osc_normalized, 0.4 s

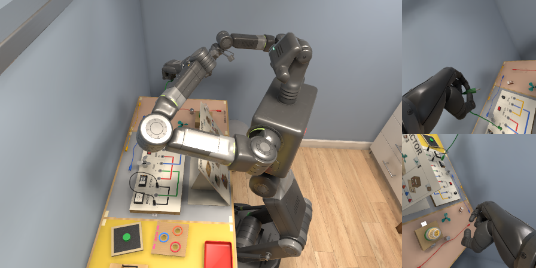R 447 -291 308, 13 -11 -99, 58 82 -1, 9, tips 18 29 107, 18 64 108, 7 43 74, -10 41 66, -21 39 60. L 428 33 482, 28 -2 -96, -93 23 -27, 2, tips 18 -34 106, 19 -56 108, 6 -45 63, -11 -43 56, -22 -42 51. Base. Camera -62 822 1118, 29 -65 -70, -90 -44 4

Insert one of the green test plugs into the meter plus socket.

[0.000, 0.000, 0.000, 0.000, 0.000, 0.000, 0.81, 0.000, 0.000, 0.000, 0.000, 0.000, 0.000, 0.000, 0.000, 0.000, 0.000, 0.000, 0.000, 0.000, 0.000, 0.000, 0.038, -0.352, -0.214, 0.032, 0.101, -0.189, 1.00, 0.005, -0.012, -0.006, 0.006, 0.012, -0.012, 0.000, 0.000, 0.000, 0.000, 0.000, 0.000, 0.000, 0.000, 0.000, 0.000, 0.000, 0.000]
